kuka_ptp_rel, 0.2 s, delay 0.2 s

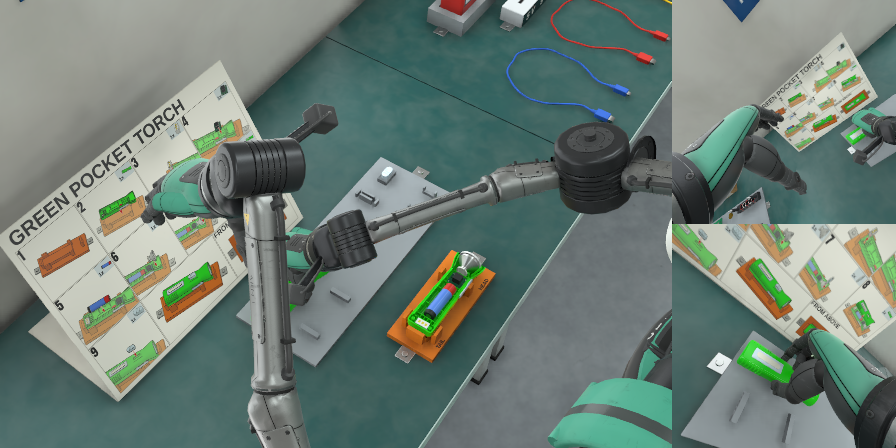R joints 75 -1 -89 56 38 -59 64, 606 96 22, 0 0 -100, 99 11 0, 19, tips 15 23 124, 15 70 125, 6 43 71, -10 40 63, -21 39 57. L joints 76 44 -32 99 54 -105 30, 548 258 374, 0 0 -100, -100 0 0, 96, tips 15 12 123, 21 -106 124, 4 -106 125, -12 -107 122, -28 -104 102. Torso joints 270. Camera 47 624 1157, 41 -47 -79, -75 -66 1

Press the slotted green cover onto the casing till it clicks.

R: PTP_REL {A1 0.23, A2 0.17, A3 0.19, A4 0.43, A5 0.13, A6 -0.37, A7 -0.07}
R: GRIP(3.6)
R: SET_middle({middle_x 0.0, middle_y 0.0, middle_z -1.3})
R: SET_ring({ring_x 0.1, ring_y 0.0, ring_z -1.5})
R: SET_little({little_x -0.1, little_y -0.5, little_z -1.4})
